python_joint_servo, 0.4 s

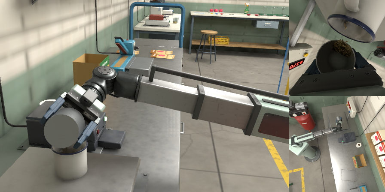R joints 44 100 128 144 72 -80 -115, 776 -412 212, 81 53 -27, -57 57 -59, 82. Camera 1000 164 528, -58 -73 -36, -79 61 3
arm.servo_j([0.764, 1.740, 0.128, 0.144, 1.262, -1.398, -2.008])
arm.gripper.move(0.082)

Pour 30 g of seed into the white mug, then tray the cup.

arm.servo_j([0.763, 1.739, 0.128, 0.143, 1.264, -1.398, -2.009])
arm.gripper.move(0.072)
